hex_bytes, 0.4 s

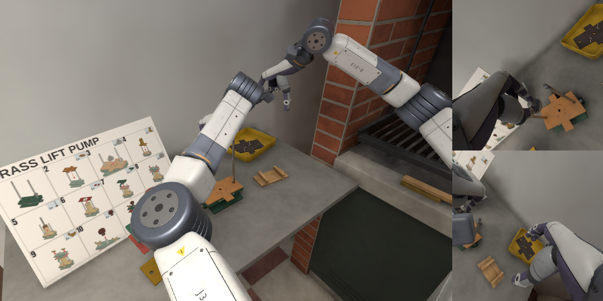R 134 294 714, 0 100 0, -77 0 64, 84, tips 15 -3 124, 24 97 125, 6 96 125, -10 40 66, -21 39 60. L -33 387 612, -9 99 -6, 59 0 -81, 2, tips 14 -34 124, 18 -57 126, 6 -45 62, -10 -43 55, -22 -42 51. Base. Camera 592, -1 55 84, 100 3 0

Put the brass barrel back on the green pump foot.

8008008008008008001D680080080080080080080080080080080080080080080087E802BE38027D67FCFF98167F9801800800800800800800800800800800800800800800800
